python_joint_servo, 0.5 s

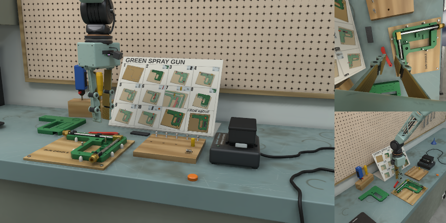R joints -6 49 95 0 37 -65, 859 86 89, 0 0 -100, -95 32 0, 34. Torso joints 164. Camera -65 -395 349, 94 25 -24, 26 -97 1
arm.servo_j([-0.104, 0.856, 1.651, -0.003, 0.640, -1.142])
arm.gripper.move(0.034)
torso.move(0.164)

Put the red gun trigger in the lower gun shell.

arm.servo_j([-0.130, 0.876, 1.612, -0.002, 0.657, -1.500])
